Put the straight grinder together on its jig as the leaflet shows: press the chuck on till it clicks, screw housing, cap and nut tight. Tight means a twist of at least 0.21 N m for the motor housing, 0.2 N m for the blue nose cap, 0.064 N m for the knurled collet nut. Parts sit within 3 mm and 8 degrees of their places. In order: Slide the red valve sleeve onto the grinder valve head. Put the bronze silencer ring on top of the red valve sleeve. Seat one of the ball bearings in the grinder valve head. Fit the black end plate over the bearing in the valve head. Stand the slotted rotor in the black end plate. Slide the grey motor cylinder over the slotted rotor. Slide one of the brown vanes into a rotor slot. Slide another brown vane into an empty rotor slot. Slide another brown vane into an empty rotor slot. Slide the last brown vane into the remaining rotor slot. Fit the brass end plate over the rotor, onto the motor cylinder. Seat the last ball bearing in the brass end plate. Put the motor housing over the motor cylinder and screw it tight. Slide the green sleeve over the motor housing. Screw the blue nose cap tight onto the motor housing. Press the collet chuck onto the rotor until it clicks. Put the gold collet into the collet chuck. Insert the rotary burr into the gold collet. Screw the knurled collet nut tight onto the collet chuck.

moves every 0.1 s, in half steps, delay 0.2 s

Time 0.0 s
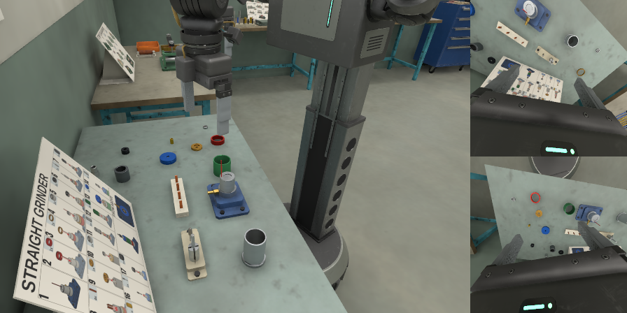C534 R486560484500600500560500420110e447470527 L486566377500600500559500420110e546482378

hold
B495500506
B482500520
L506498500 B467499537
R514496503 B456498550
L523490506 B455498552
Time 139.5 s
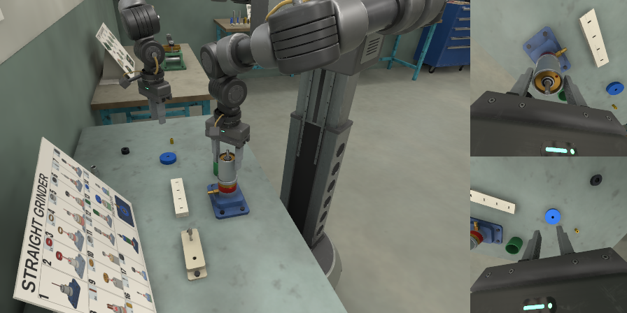C534 R439611464500600500427500568031e412513510 L496621418500600500406500534060e527525373

L502502500500386500500
L502500500500406500500e502510500
L502502500500438500484e500502500
L500498500500468500500
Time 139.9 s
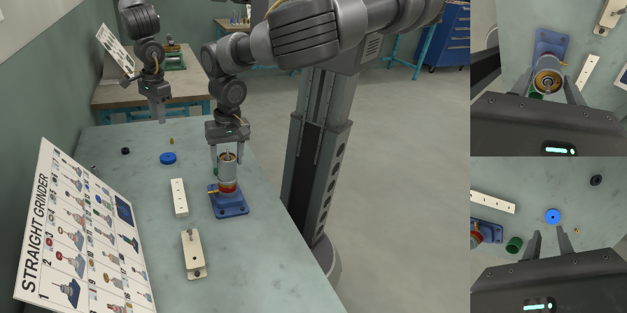C534 R439611464500600500427500568031e412513510 L496620418500600500410500457060e527526373

L500498500500488500500
hold
L500498500500502500500
L500500500500536500500
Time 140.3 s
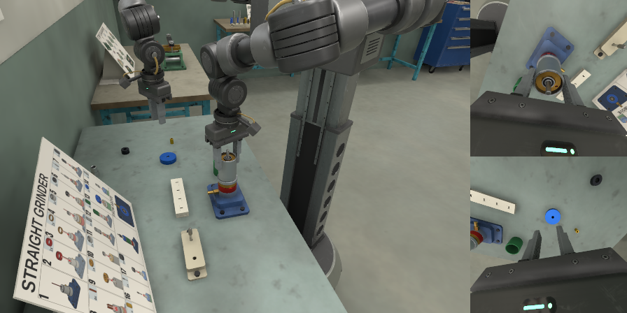C534 R439611464500600500427500568031e412513510 L496620418500600500421500439051e527526373

L500500500500580500500e493476507
L500500500500608500490
L500500500500616500500
L500500500500616500500
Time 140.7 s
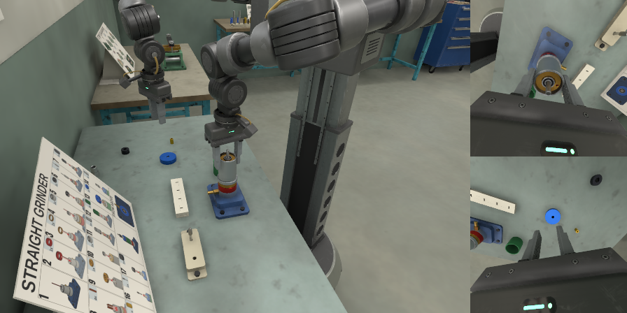C534 R439611464500600500427500568031e412513510 L496621418500600500404500471051e526522374

L500500500500616500500
L500500500500616500500e489468515
L500500500500616500500
L498500500500616500500
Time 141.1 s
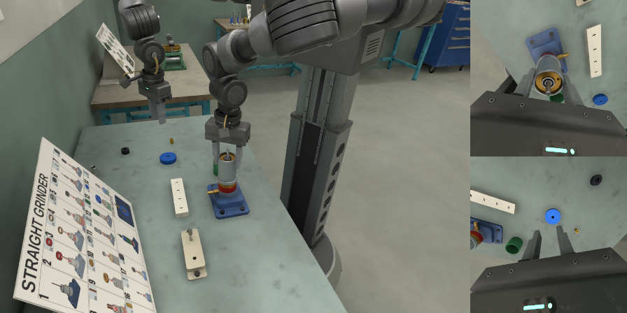C534 R439611464500600500427500568031e412513510 L496621418500600500413500549051e524517376

L498500500500616500500
L498500500500616500500e496496506
L498500502500616500500
L498500502500616500500e502506496
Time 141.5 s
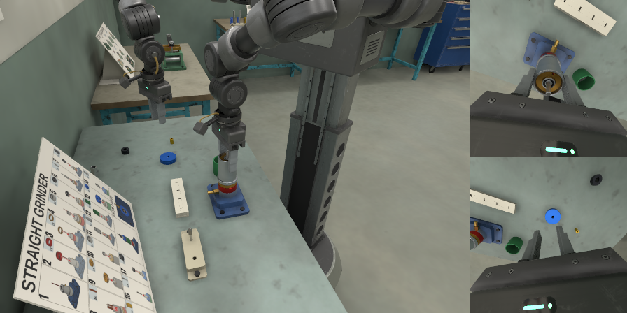C534 R439611464500600500427500568031e412513511 L496621418500600500476500597051e523513377

L498500502500616500500
L498500502500614500500e500506500
L498500502500616500500
L498500502500616500500e500498498
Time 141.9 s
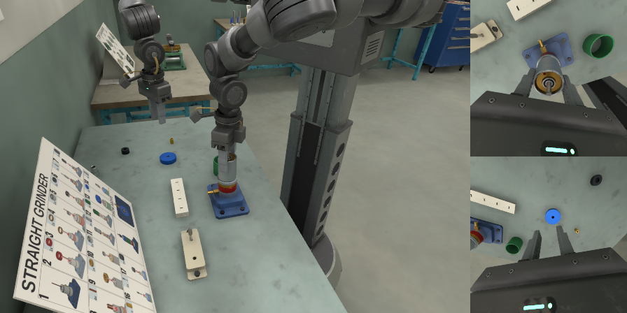C534 R439611464500600500427500568031e412513511 L496621417500600500554500584051e523513377

L498500502500618500500e500500498
L498500502500618500500
L498500502500616500500e500506500
L500500504500616500500
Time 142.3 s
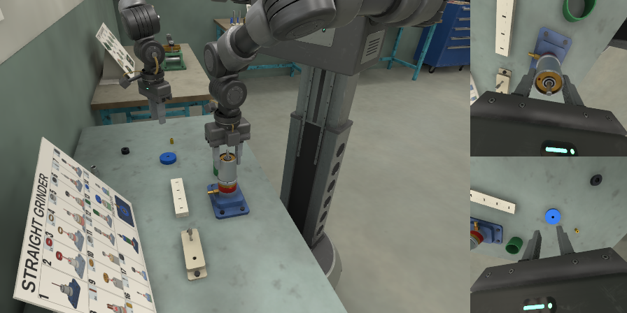C534 R439611464500600500427500568031e412513510 L496621417500600500598500519051e522513378

L500500504500614500500
L500500504500592500500
L500500504500564500500
L500500502500534500500
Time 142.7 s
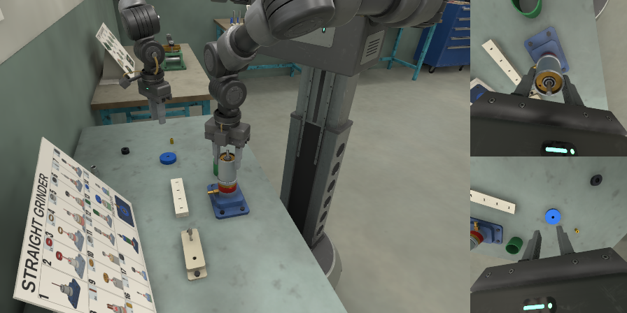C534 R439611464500600500427500568031e412513511 L496621417500600500582500443051e522511379

hold
hold
L500498502500500500510
L500498502500500500509
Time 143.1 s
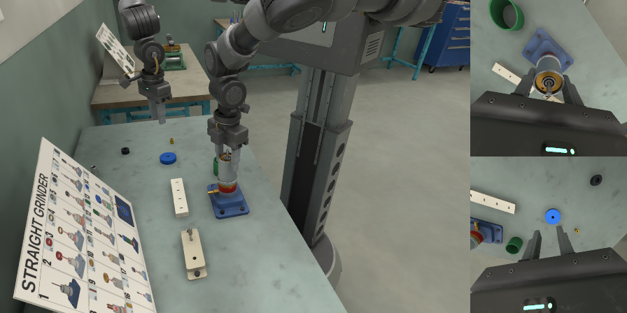C534 R439611464500600500427500568031e412513511 L496621417500600500568500427051e522510380

hold
hold
L500500500500496500500
L500500500500460500500
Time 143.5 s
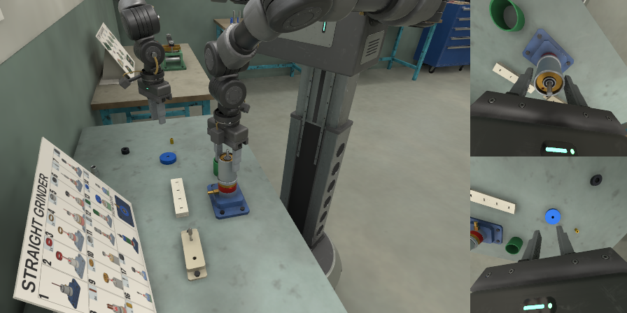C534 R439611464500600500427500568031e412513511 L496621418500600500568500427060e521510380

L500500500500416500500
L502500498500386500500
L502502500500380500500
L500500500500376500500
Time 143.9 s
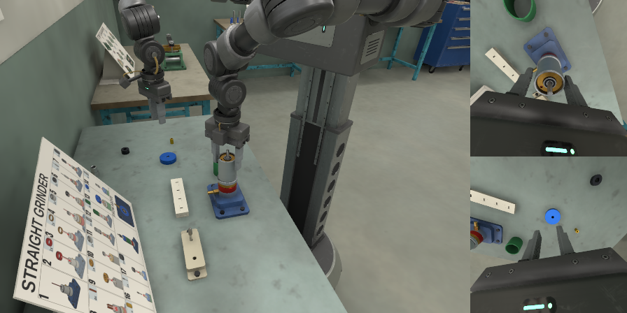C534 R439611464500600500427500568031e412513511 L496621418500600500594500467060e523513378

L500500502500378500500
L500500500500378500500
L500500500500378500500e509524489
L500500500500376500500
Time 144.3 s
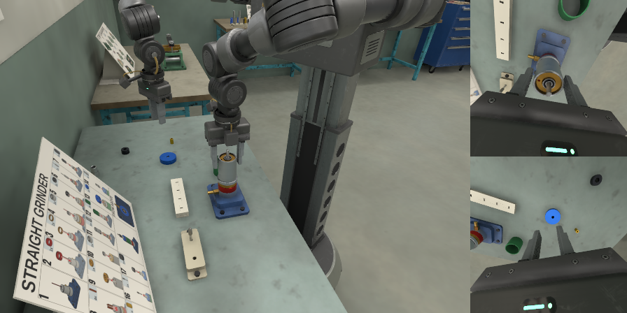C534 R439611464500600500427500568031e412513511 L496621418500600500587500549060e525520374

L500500500498376500500
L502502500498376500500
L500500500498378500500e506520496
L500500500500378500500e500500500
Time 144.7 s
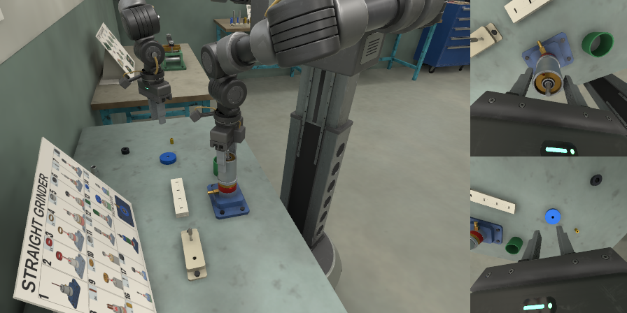C534 R439611464500600500427500568031e412513511 L496621418500600500518500598060e527525373

L500500500500378500500
L500500500500378500500e498494502
L502500500500378500500e498498502
L500498500498378500500e498500502
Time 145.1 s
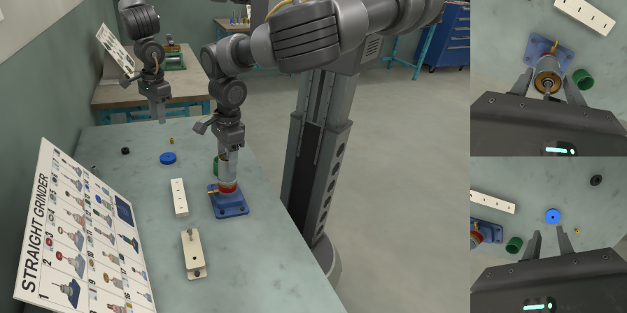C534 R439611464500600500427500568031e412513511 L496621418500600500438500578060e527526373

L502500500500378500500e498500502
L500500500500378500500
L500500500500378500500e496490502
L502500500500378500500
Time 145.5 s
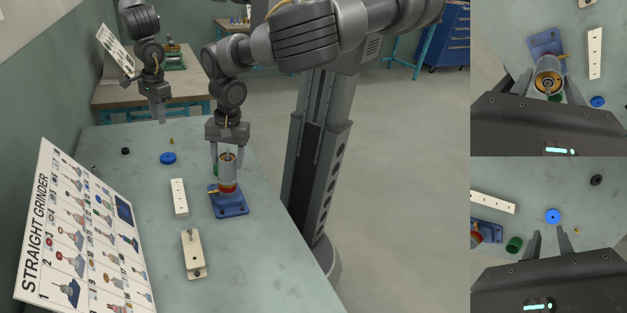C534 R439611464500600500427500568031e412513511 L496621418500600500400500504060e527526373

L500498500500380500500e500500500
L502500500500404500500e498494502
L500500500500436500483
L500500500500466500500
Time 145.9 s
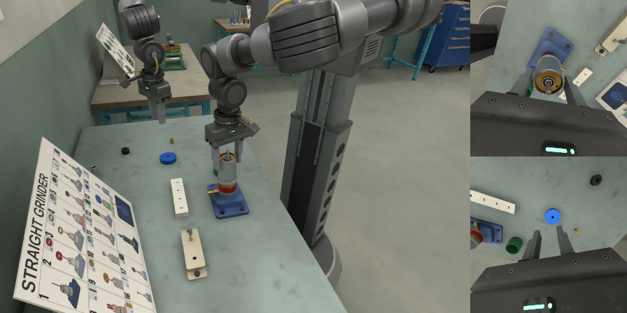C534 R439611464500600500427500568031e412513511 L496621418500600500427500432060e526525373

hold
hold
L502500500500504500500
L502500500500540500500e494484504
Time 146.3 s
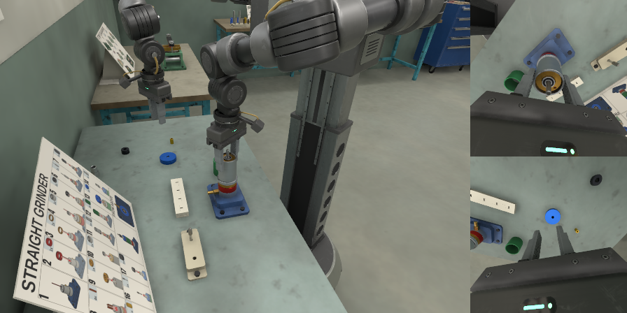C534 R439611464500600500427500568031e412513511 L496621418500600500438500422052e526525373

L502500500500586500500
L502500500500616500500
L500500500500624500500
L500500500500626500500e489470513
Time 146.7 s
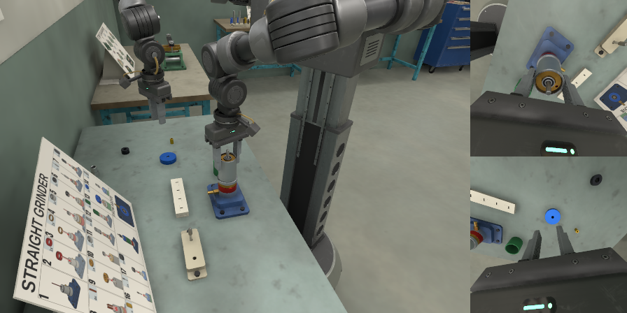C534 R439611464500600500427500568031e412514511 L496621418500600500408500460052e525522374

L500500500500624500500
L500500500500626500500
L500500500500626500500e491470513
L498500500500626500500e493480511
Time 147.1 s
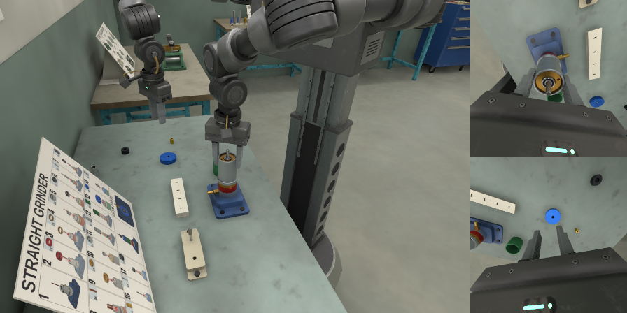C534 R439611464500600500427500568031e412514511 L496621418500600500411500545052e524516376

L498500500500624500500e496494506
L498500500500624500500e500502500
L498500500500626500500e500502500
L498500500500626500500
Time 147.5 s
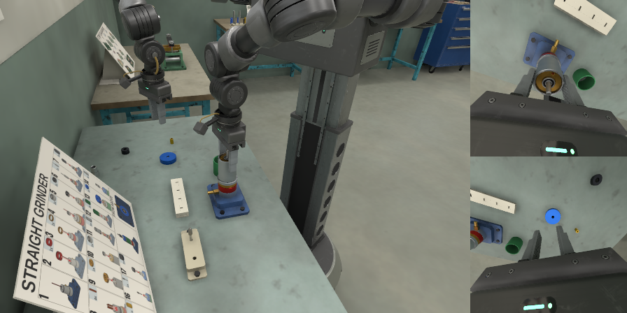C534 R439611464500600500427500568031e412514511 L496621418500600500478500597052e523514377

L498500502500626500500e498498502
L498500502500626500500e500504500
L498500502500624500500e502506496
L498500502500626500500e498498502
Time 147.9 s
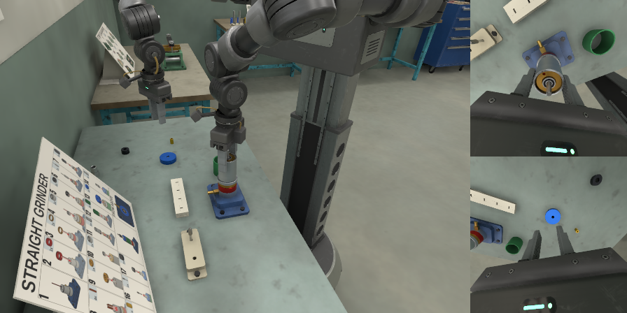C534 R439611464500600500427500568031e412513511 L496621417500600500560500580052e523513377

L498500504500626500500e500502498
L498500504500612500500
L498500504500594500500e498500502
L498500504500574500500e502508496
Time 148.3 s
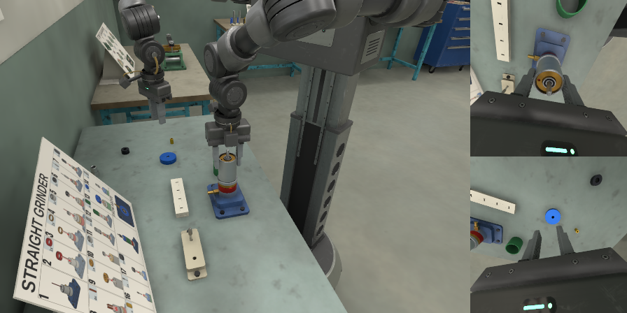C534 R439611464500600500427500568031e412513511 L496621417500600500600500507052e523513378

L500500504500562500500
L500500504500550500500
L500500504500542500500
L500500504500532500500
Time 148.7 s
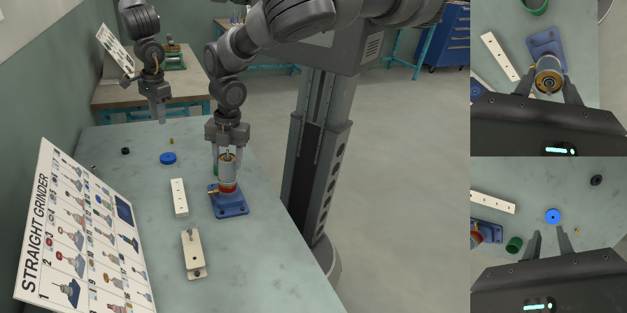C534 R439611464500600500427500568031e412513511 L496621417500600500593500463052e523513378

L500500504500526500500
L500500504500518500500
hold
hold
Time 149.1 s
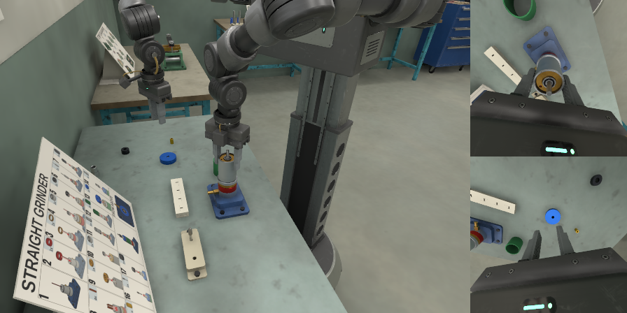C534 R439611464500600500427500568031e412514511 L496621417500600500585500447052e522512378

L500500500500500500500
hold
hold
hold
R504502500500500500540 L500500502500500500510
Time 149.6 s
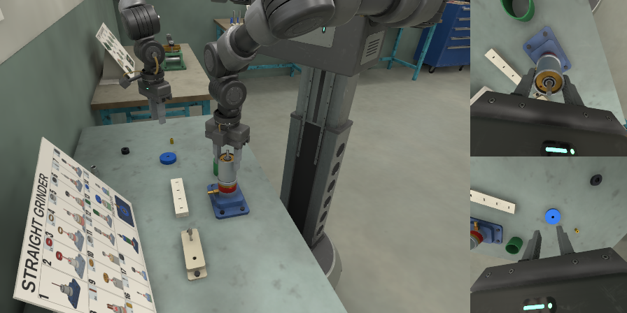C534 R439611464500600500427500568031e412514511 L496621417500600500585500447052e522512378

R522510496500500500540
R543520491500500500540 L500496502
R571532484500500500540 L502474500500502500500
R593540479500500500527 L502446500
R604546476 L502420500
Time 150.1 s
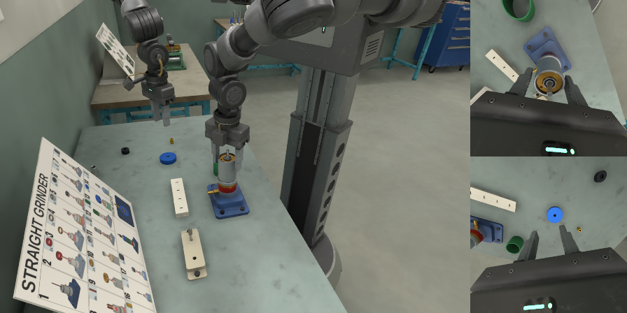C534 R445614463500600500427500568057e413517504 L495620418500600500585500447062e522511378

R606546475 L506410496500496500500
R609548477e547552390 L524416476500478500500
R609548477 L546436452500456500500
R603544478 L568474426502436500500
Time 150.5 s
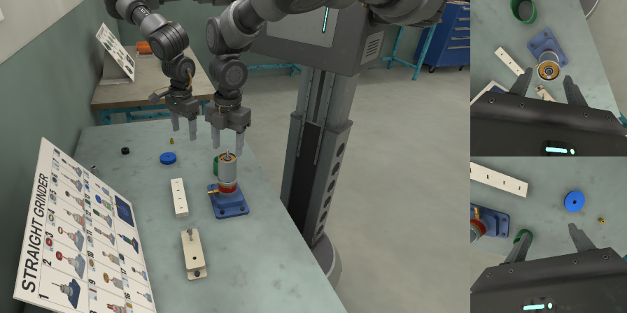C534 R466623458500600500427500568076e421528483 L496604417500600500585500448062e527498375

R596540476 L581506411502424500500
R577534482 L587524405500420498500e587518415
R553524490 L587524407500420498500e592516424
R526512496 L585524409500418500500e603516428
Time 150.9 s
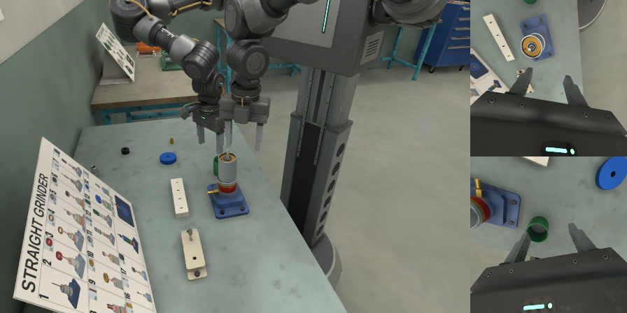C534 R486632454500600500427500568076e433538465 L510600402499600500600501491062e543497359

L587524411500418500500
L587524409500418500500
L587524407500420498500e628534444
L587524407500420498500e633540453
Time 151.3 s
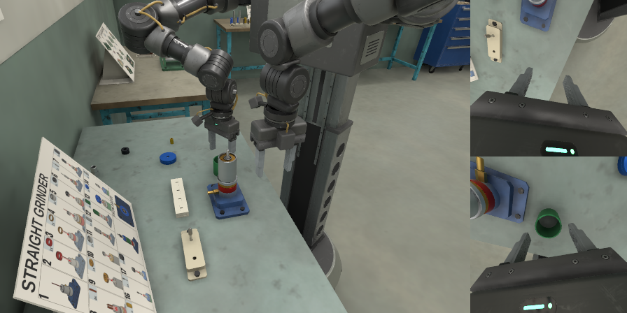C534 R491634453500600500427500569076e436540462 L527605383499600500589500546062e565501345

L580522415500426500500
R500500502 L563516435498440500500
L543510454498458500500
L522504476498478498500
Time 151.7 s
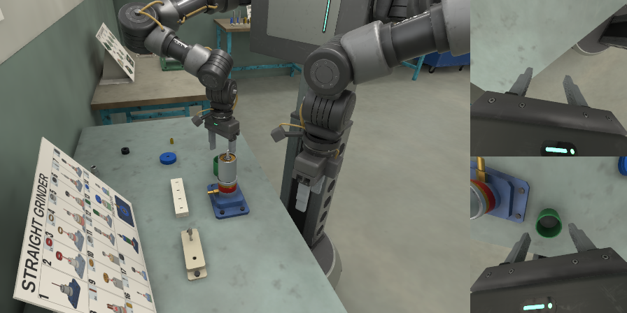C534 R491634452500600500427500568076e436540462 L544610365499600501552499585062e590508337

L507502491
hold
hold
hold
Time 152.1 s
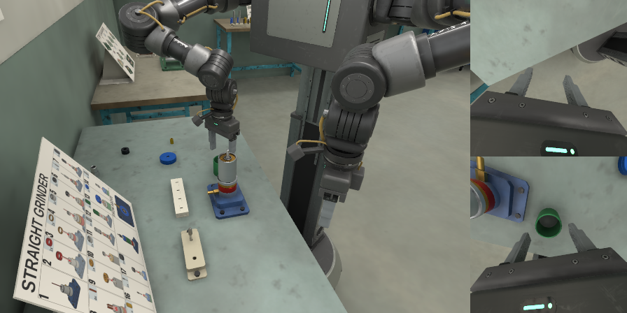C534 R491634453500600500427500568076e436540462 L548611361500600500539500592062e594508337

R500514500500502500500
R500530500
R500540500
R500540500
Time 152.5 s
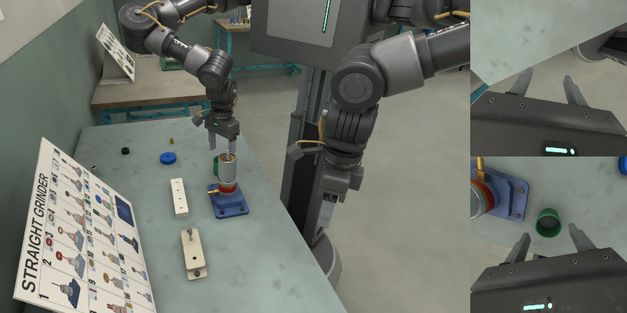C534 R491636453500600500428500569076e436543463 L548611361500600500540500592062e593508337

R500538500
R500532500
R500520500
R500508500498500500479
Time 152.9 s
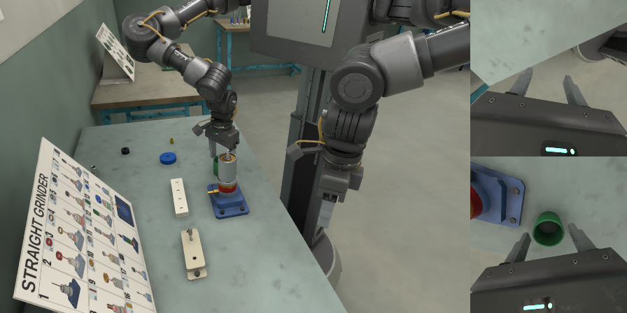C534 R491644453500600500428500569076e437549465 L548611361500600500540500592062e593508337

R500502502
hold
hold
hold
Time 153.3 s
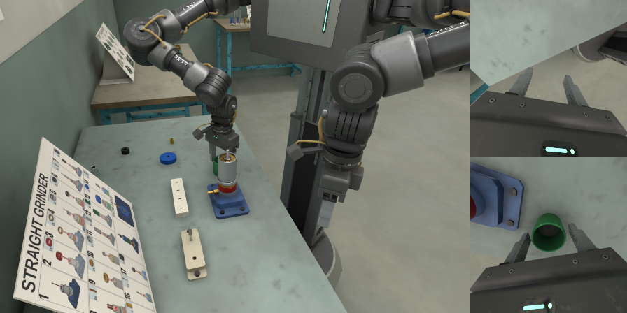C534 R491646453500600499428500569068e437550466 L548611361500600500540500592062e593508337

hold
R500496500
R500474500
R500448500
R500424498e496436474
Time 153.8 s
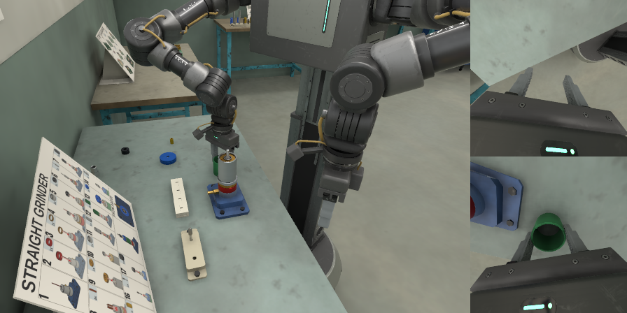C534 R491645453500600499428500569058e437549466 L548611361500600500540500592062e593508337

R502410498e499420468
R503400492e503396462
R505398482e509380461
R505400465e515380467 Le500498500
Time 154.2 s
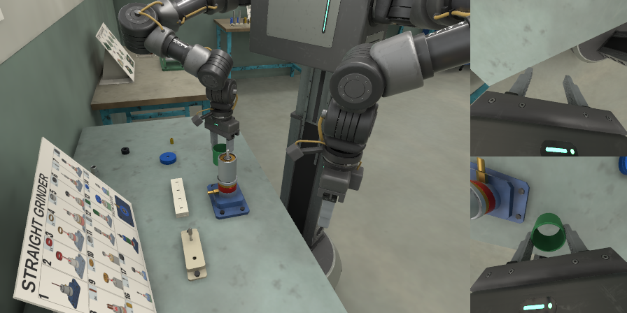C534 R491630452500600499428501569058e436533460 L548611361500600500540500592062e593508337

R508404449502500500500
R510410429
R513420413
R514426401
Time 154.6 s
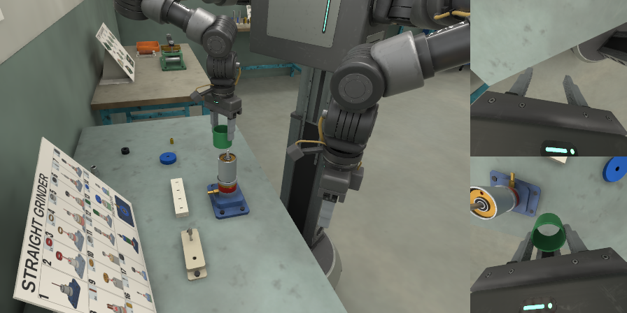C534 R492609444500600499428500569058e439511454 L548611361500600500540500592062e593508337

R514432401
R513458411
R511492431
R507526459
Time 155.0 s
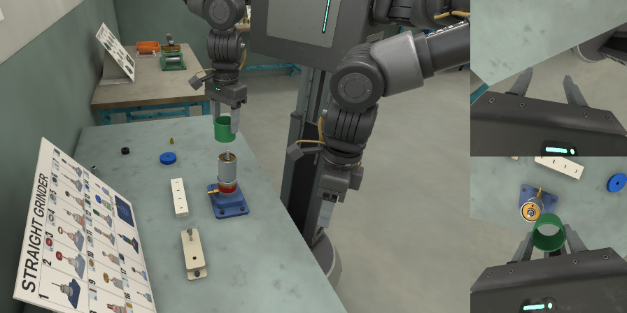C534 R495595425500600500428500569058e446501450 L548611361500600500540500592062e593508337

R501546484
R500550498
R498544502
R500526502
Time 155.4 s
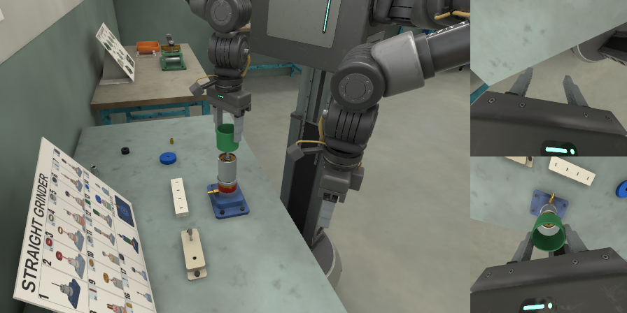C534 R496600417500600500428500569058e449507446 L548611361500600500540500592062e593508337

hold
hold
hold
R500502500
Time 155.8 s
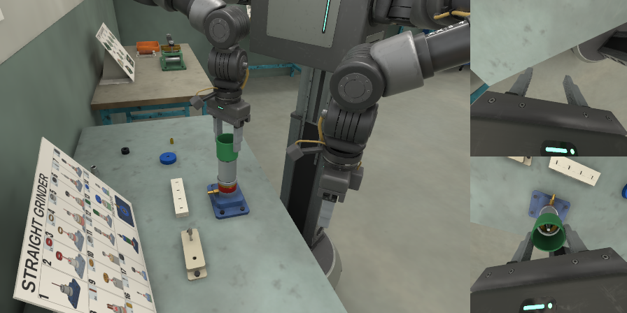C534 R496605418500600500428500569058e449509446 L548611361500600500540500592062e593508337

R500506502
R500510502
R502510502
R502508500
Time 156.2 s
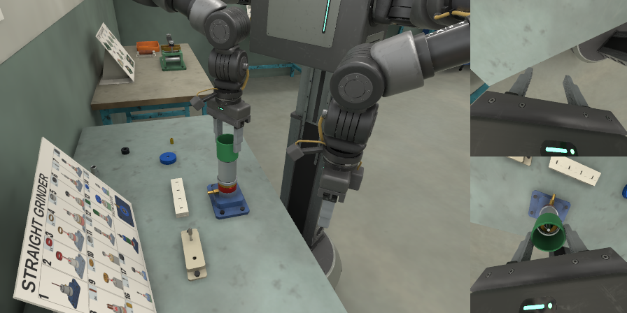C534 R496606418500600500428500569058e449510446 L548611361500600500540500592062e593508337

R500508500
hold
R500502502
hold
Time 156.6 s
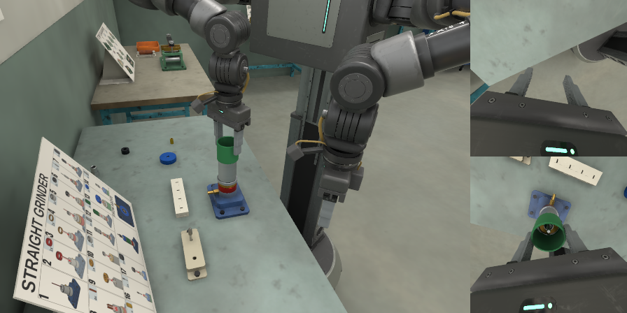C534 R496608418500600500428500569058e449512446 L548611361500600500540500592062e593508337

hold
R500518500e502508498
R500536500e504522496
R500548500e506534494 Le500500500
R500548500
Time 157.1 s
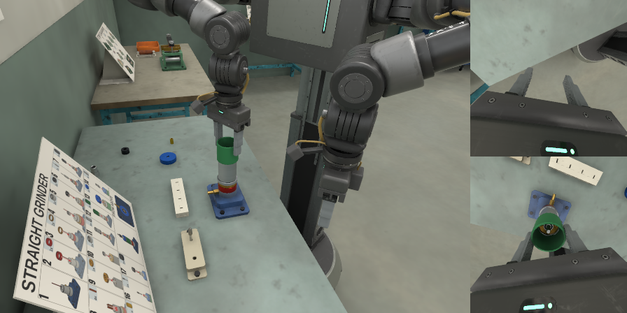C534 R496610418500600500428500569058e450514445 L548611361500600500540500592062e593508337

R500550502
R500546502
R500532500
R500520500
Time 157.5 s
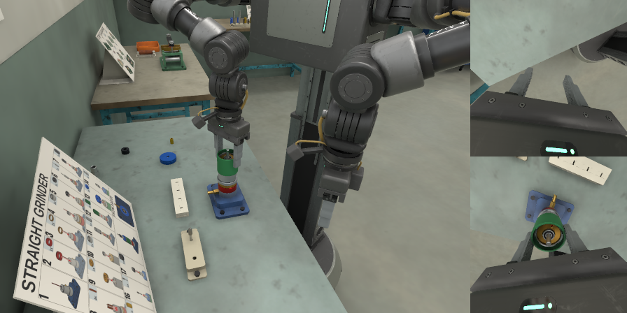C534 R496620418500600500428500569058e451521445 L548611361500600500540500592062e593508337

R500508500
hold
hold
R500500500500500500511
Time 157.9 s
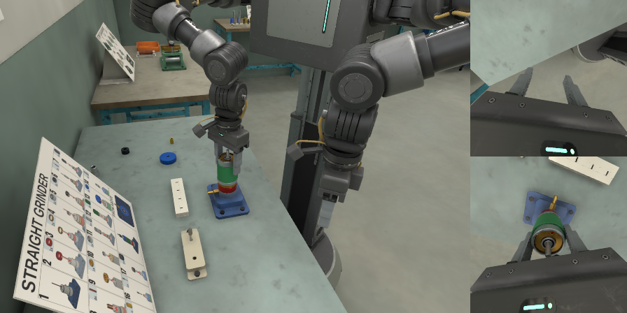C534 R496624418500600500428500569058e451523445 L548611361500600500540500592062e593508337

hold
hold
hold
R500486502
R500460502
